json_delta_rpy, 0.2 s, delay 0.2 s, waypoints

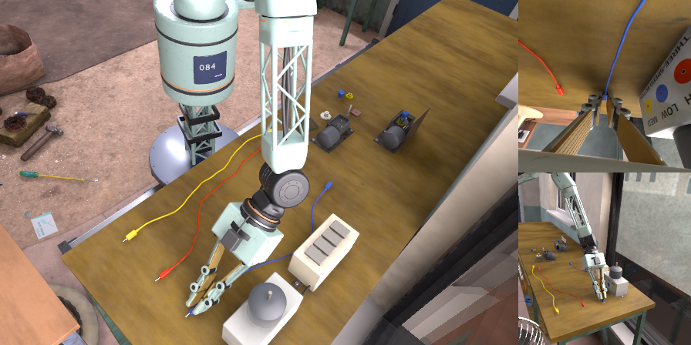R 905 -323 30, 22 -63 -74, 95 33 1, 11. Base. Camera 1215 -423 885, -54 35 -77, 43 90 11

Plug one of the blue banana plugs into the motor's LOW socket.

{"arm": {"position": {"x": 0.0, "y": 0.0, "z": 6.0}, "rotation": {"roll": -0.2, "pitch": 0.4, "yaw": -0.1}, "grip": 0.00}, "base": {"forward": -0.2, "left": 0.5, "turn_left": 0.0}}
